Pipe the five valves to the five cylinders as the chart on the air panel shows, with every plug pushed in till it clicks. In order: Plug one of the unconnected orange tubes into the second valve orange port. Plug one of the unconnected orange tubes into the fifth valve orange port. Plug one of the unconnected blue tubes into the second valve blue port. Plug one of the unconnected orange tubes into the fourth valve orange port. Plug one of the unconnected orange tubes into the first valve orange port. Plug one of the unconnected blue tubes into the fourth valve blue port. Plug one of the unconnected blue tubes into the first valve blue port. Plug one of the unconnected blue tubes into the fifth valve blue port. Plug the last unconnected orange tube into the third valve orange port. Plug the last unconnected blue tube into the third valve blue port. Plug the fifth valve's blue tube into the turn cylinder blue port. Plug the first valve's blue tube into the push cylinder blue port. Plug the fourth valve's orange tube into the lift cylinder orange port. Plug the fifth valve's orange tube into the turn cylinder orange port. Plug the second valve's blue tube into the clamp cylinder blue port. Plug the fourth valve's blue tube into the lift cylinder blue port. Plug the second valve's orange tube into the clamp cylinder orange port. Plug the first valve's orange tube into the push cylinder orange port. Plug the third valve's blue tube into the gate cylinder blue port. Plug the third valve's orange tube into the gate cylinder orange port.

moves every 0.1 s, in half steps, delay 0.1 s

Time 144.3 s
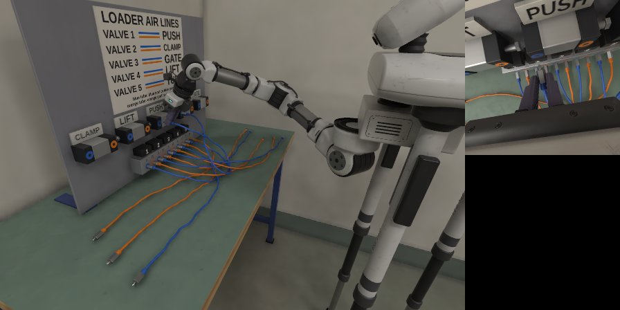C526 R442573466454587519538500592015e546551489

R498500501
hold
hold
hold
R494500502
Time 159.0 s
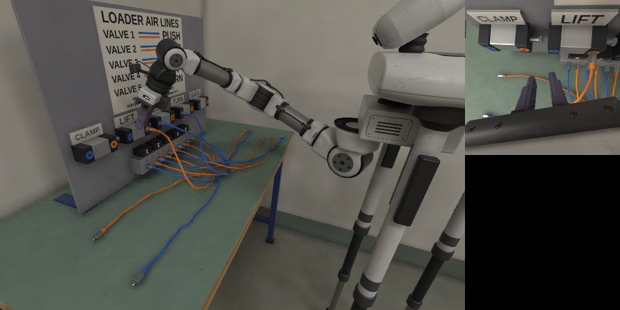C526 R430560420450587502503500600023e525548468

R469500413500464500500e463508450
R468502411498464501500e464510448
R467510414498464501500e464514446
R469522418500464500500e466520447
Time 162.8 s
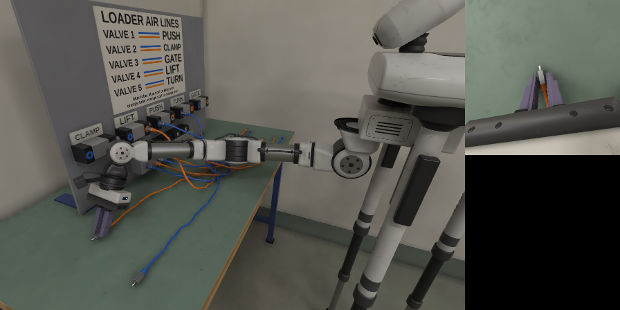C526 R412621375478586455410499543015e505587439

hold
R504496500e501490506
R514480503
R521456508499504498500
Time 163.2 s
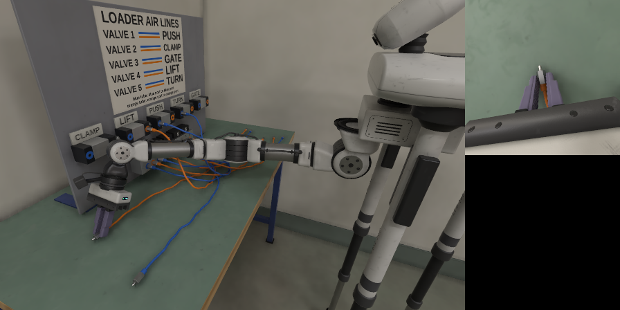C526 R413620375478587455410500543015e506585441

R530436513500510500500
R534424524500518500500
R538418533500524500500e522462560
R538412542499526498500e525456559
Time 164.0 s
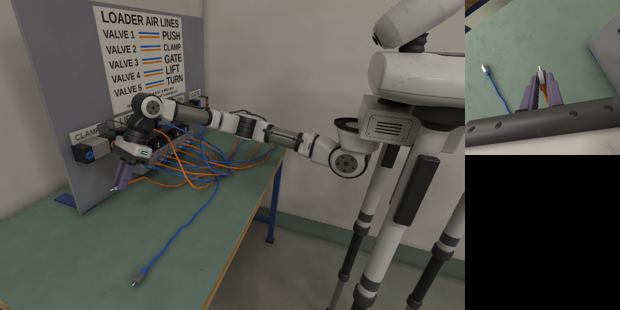C526 R427587391465586463427500569015e515570462

R523422568502528499500
R525428574499528498500e535456540
R529434581500526500500e541460545
R533442586500526500500e544468546
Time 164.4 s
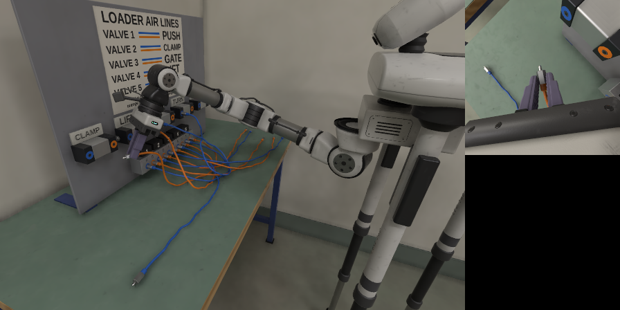C526 R433571407459586471442500582015e522561471

R536452589500526500500e547474547
R538460593500528500500e552478549
R541466595501528497500e556484550
R543472595501526497500e555488546
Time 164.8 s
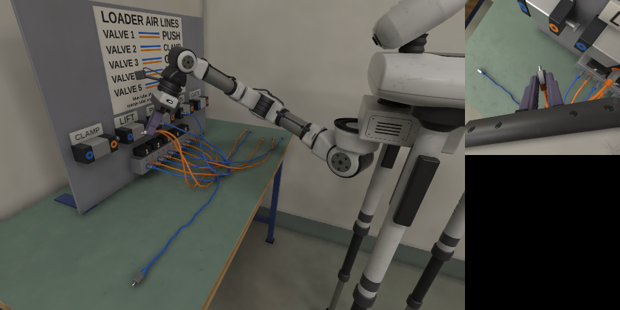C526 R442562426454586480460500592015e533557481

R544480596500526500500e560494548
R545486598500526500500e561496545
R547490599500528500500e562498543
R547494599501528497500e562500538
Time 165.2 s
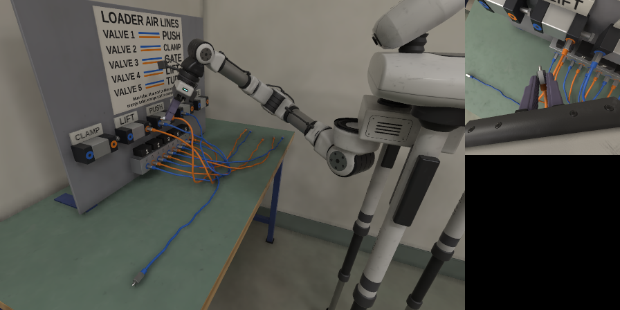C526 R451559447451586489479500598015e546556491

R547498599501526497500e563502536
R547500599500526500500e563506534
R545502600500526500500e564508531
R543502599500526500500e561506526
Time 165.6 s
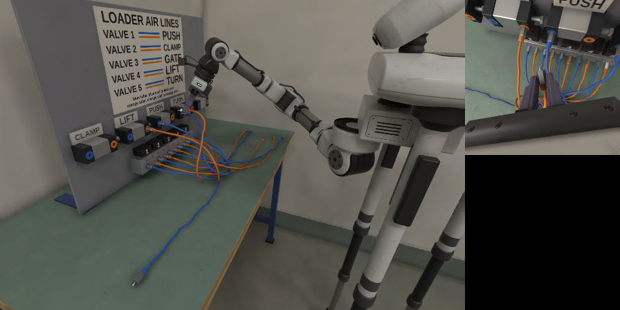C526 R462559468450586499498500600015e560557498

R541502600500528500500e555508522
R540506603502528499500e556506519
R534508605501526497500e550506515
R526512606501526497500e540506511
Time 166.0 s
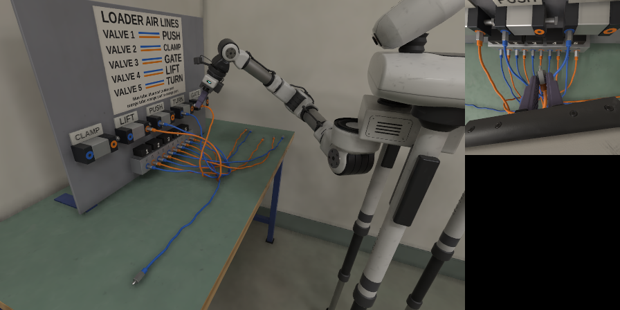C526 R470560489451587509518500598015e572559502

R516518607500528500500e530508509
R499526603500526500500
R480532596502520499500
R469538579502514499500
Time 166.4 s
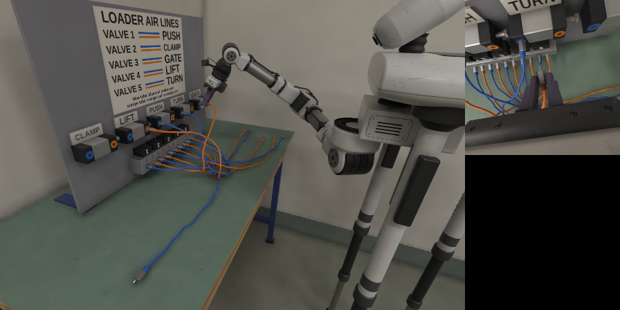C526 R470564511454587517535501594015e574561504

R467540560
R474536540
R479530522
R485520511
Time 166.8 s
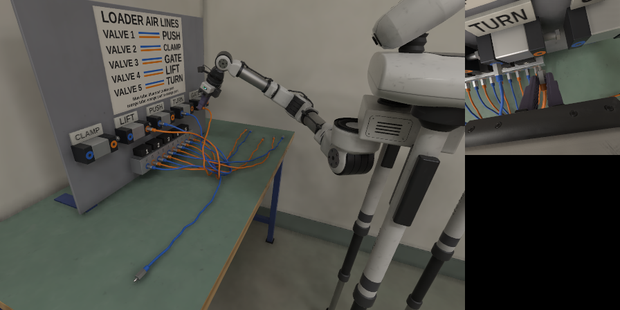C526 R465572520454587519538500592015e570565503

R493510505
hold
hold
R494498502e499492498
R488498507
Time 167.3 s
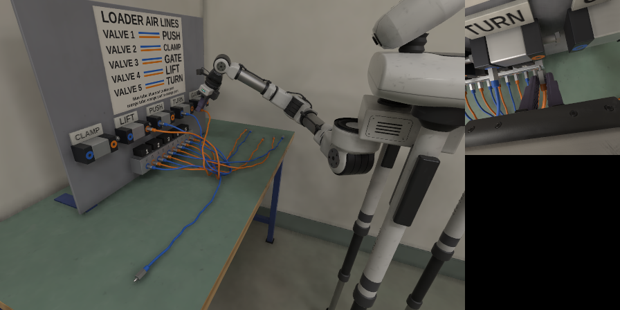C526 R464573521454587519538500592015e569565503

R487498506
R487500506
R489500505
R489500505
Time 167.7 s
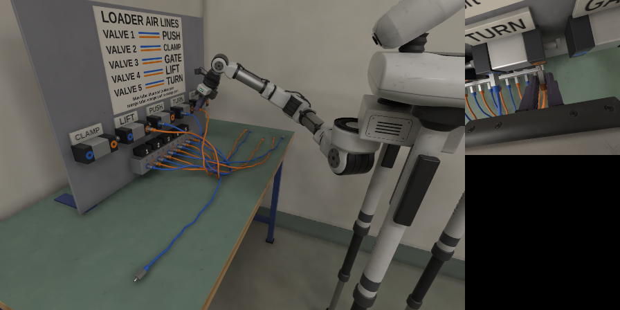C526 R461573522454587519538500592015e567564502

R487500506
R485502506
R483502507
R482502508
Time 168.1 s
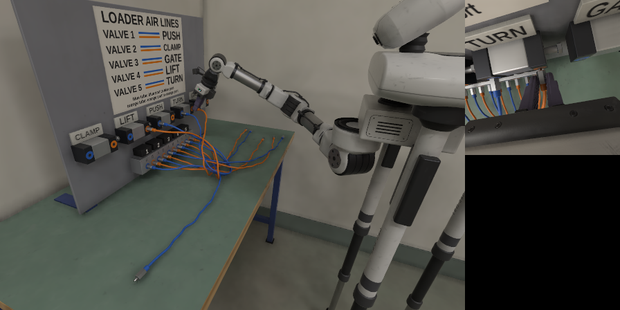C526 R459573523455587518538500593015e564564502

hold
R489502505
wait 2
R496502502
R502500499
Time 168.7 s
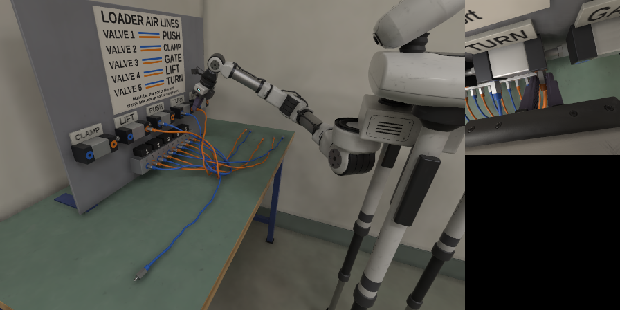C526 R459573523455588518538500593015e564564501

R504500498
hold
hold
R504498498500500500514
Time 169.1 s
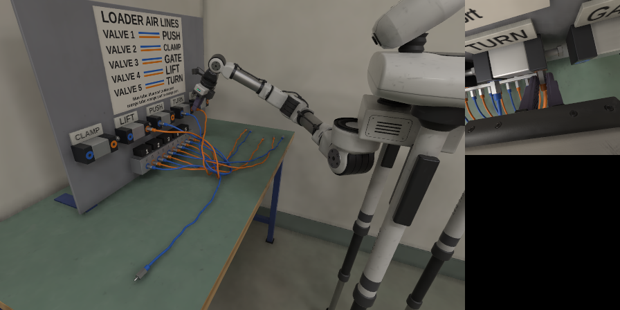C526 R459573523454587519538500592015e565564502

R504498498500500500508
hold
hold
hold
R500502500
